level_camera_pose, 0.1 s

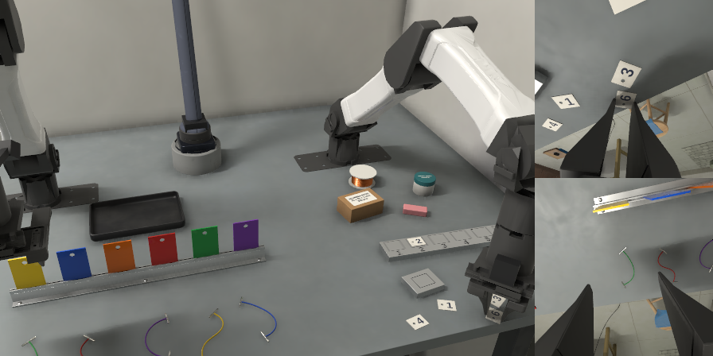R -319 454 521, 3 100 -6, 96 -1 29, 75. L 326 568 557, -12 97 -21, 84 -1 -54, 19. Camera 582, 0 53 85, 100 -1 0
R420613380503600494596499529075 L582642389488597479584499446019

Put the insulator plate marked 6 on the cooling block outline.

L582642389490597477590499457018
